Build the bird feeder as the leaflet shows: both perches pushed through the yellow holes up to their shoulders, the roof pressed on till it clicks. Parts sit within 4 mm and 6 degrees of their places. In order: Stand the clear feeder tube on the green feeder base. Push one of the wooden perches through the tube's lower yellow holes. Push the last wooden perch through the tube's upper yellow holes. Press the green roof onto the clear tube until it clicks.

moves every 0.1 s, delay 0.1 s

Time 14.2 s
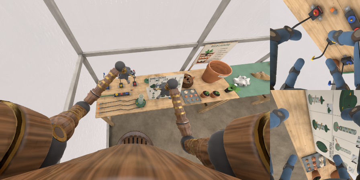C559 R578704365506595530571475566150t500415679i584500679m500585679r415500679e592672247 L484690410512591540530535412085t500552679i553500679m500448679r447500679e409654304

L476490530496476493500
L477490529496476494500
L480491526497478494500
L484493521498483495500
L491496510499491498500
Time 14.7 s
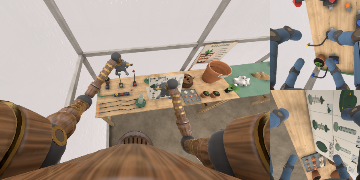C559 R578704365506595530571474566150t500415679i584500679m500585679r415500679e592672247 L473685426507593537570522432085t500552679i553500679m500448679r447500679e413648314

hold
L500499498501500500500
L500499498
B501499499
B505495492
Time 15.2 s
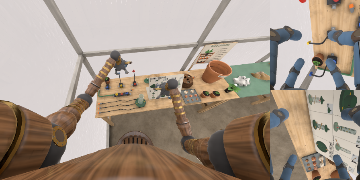C559 R578704365506595530571474566150t500415679i584500679m500585679r415500679e592672247 L471684428506593537573521435085t500552679i553500679m500448679r447500679e414647316

B512488480
B520480468
B527473457
B533467448
B537462440
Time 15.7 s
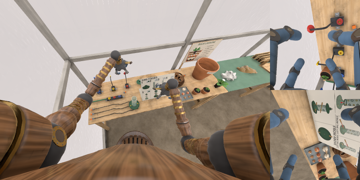C559 R579704366507595530571474566150t500415679i584500679m500585679r415500679e592672248 L473684429507593537573520435085t500552679i553500679m500448679r447500679e412647314

B539459435
B540457431
B541456430
B540457432
B538460436
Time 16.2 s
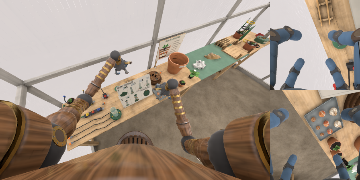C559 R578704364506595530571474566150t500415679i584500679m500585679r415500679e590672247 L471684427506593537573521435085t500552679i553500679m500448679r447500679e409647311

B535463441
B531468448
B525475458
B519482469
B512489481
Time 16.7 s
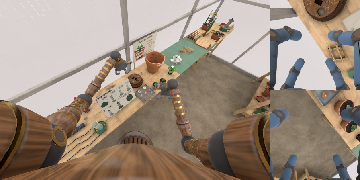C559 R577704364506595530571475566150t500415679i584500679m500585679r415500679e590672245 L470684427506593537573521435085t500552679i553500679m500448679r447500679e410647312

hold
hold
hold
hold
hold
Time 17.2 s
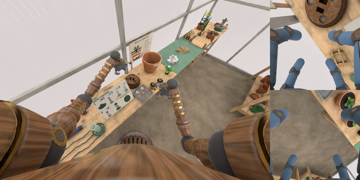C559 R578703365506595530571474566150t500415679i584500679m500585679r415500679e593672247 L471684428506593537573521435085t500552679i553500679m500448679r447500679e415647316

hold
hold
hold
hold
hold
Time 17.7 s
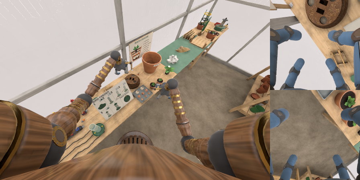C559 R578704365506595530571475566150t500415679i584500679m500585679r415500679e592672247 L471684428506593537573521435085t500552679i553500679m500448679r447500679e414647316

Lt500484500i490500501m500510501r510500501
Lt500488504i491500502m500508502r508500502
Lt500487503i491500502m500516497r509500502
Lt500483499i490500501m500519493r509500501
Lt500483497i488500500m500519493r511500500
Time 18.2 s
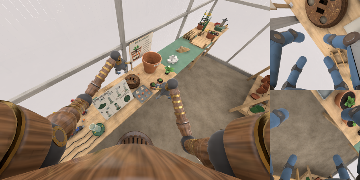C559 R578704365506595530571475566150t500415679i584500679m500585679r415500679e592672247 L471684428506593537573521435059t500538682i544500681m500459678r456500681e414647316

Lt500487497i487500498m500518492r512500499
Li488500498m500517491r512500498
Lm500517490
Lm500516489
Lm500515488
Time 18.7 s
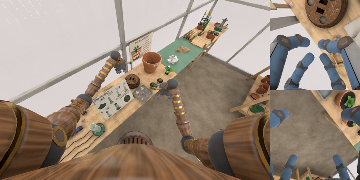C559 R578704365506595530571475566150t500415679i584500679m500585679r415500679e592672247 L471684428506593537573521435016t500522679i528500679m500487665r471500679e414647316

Lm500514488r501500500
Lm500513487
Lm500513486
Lm500512486
L501499499m500511485
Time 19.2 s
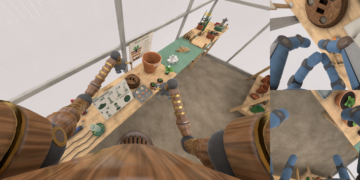C559 R578704365506595530571475566150t500415679i584500679m500585679r415500679e592672247 L471684428506593537573521435000t500522679i527500679m500507646r472500679e414647316

Lm500510485
Lm500509485
Lm500508484
Lm500507485
Lm500506487
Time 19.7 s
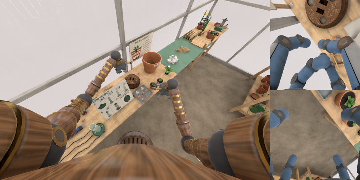C559 R578704365506595530571475566150t500415679i584500679m500585679r415500679e592672247 L472684428506593537573521435000t500522679i527500679m500521624r472500679e414647316

R496499498500497501500 L498502498500498500500
R490498498499492503500 L494507496499493500500m500502496
R483497497498485504500 L489513494497488499500
R476496496497479506500 L484520493496483499500
R472496496497476508500 L480525492495479499500
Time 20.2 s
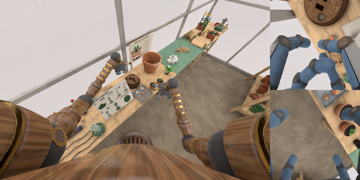C559 R572703364497596528560479578150t500415679i584500679m500585679r415500679e594672248 L468689426502594534581518445000t500522679i527500679m500526614r472500679e415649315

R469497496498475509500 L477528491495477498500
R468497495499474509500 L475529490495475498500e505505495
R467498494501473510500 L475531490494475497500e504504497
R466500494504474510500 L475532491495476497500e504504497
R465501494506475510500 L476533490495476497500e505504496
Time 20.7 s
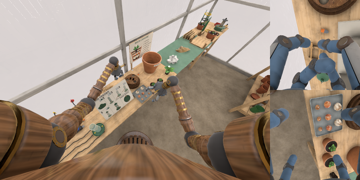C559 R553702362469593518518487598150t500415679i584500679m500585679r415500679e599669253 L454706422494597523598510486000t500522679i527500679m500526614r472500679e418653311

R463502493507475511500 L475534490496475496500e505503497
R462504491509475511500 L476536490496476496500
R461506490512476510500 L477538489496476496500
R459508488514477509500 L479540489497476495500
R457510486516479507500 L482541491498479496500
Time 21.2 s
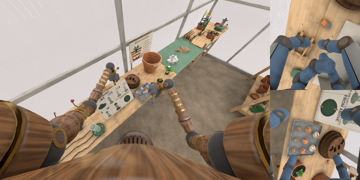C559 R531704359446583514475468592150t500415679i584500679m500585679r415500679e601669252 L441727416493599511595503532000t500522679i527500679m500526614r472500679e421656307

R455511484518480505500 L487541493499485497500
R452512482520481503500 L492536495500492498500e501498505
R449514479522482500500 L496528497
R448514477522484497500 L497516499
R448512476521486495500e497501501 L499506499
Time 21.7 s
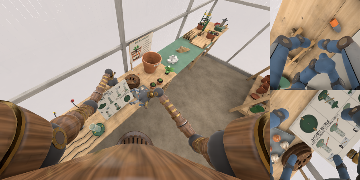C559 R504711350437575521447439559150t500415679i584500679m500585679r415500679e604668248 L436747414496600507587500550000t500522679i527500679m500526614r472500679e422656307

R456510478518489494500e492503501
R467507482513493494500e491503502
R480504489508496496500e493502502
R491501495
hold
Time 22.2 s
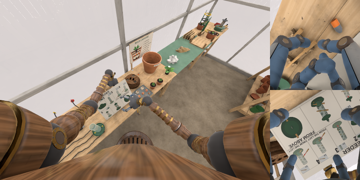C559 R486715343440574530433433533150t500415679i584500679m500585679r415500679e602669249 L436748415496600508587499550000t500522679i527500679m500526614r472500679e423656308

R501499499500500500500
hold
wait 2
R501499498
hold
hold
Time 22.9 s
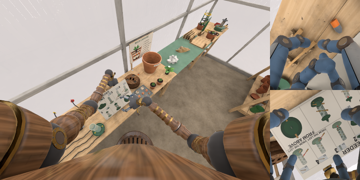C559 R486715342440575530433433533150t500415679i584500679m500585679r415500679e602669249 L436748414496600508587499550000t500522679i527500679m500526614r472500679e423656307

R501500499
hold
L500500499
L500507499
L499515499
L498519499500499501500
L498518499
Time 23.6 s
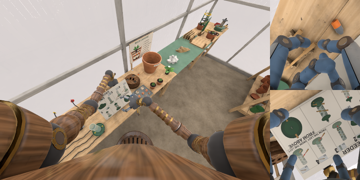C559 R486715343440574530433433533150t500415679i584500679m500585679r415500679e602669249 L436751415496600508587500550000t500522679i527500679m500526614r472500679e424656309

L497512498500500500500
L497507497
hold
hold
hold
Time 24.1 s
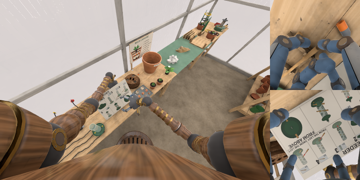C559 R486715342440574530433433533150t500415679i584500679m500585679r415500679e602669249 L434758414496600507587500550000t500522679i527500679m500526614r472500679e425654310

Li491500500r509500500
L500499499
Li491500500r509500500
Li491500499r509500499
Li491500499r509500499
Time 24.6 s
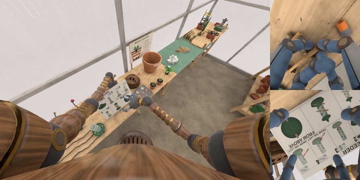C559 R486715342440574530433433533150t500415679i584500679m500585679r415500679e602669249 L434758414496600507587500550000t500522679i519500680m500526614r481500679e425654310

Li492500499r509500499
hold
Li492501498r509500498
Li490501497r510499498
Li489501496r511499496
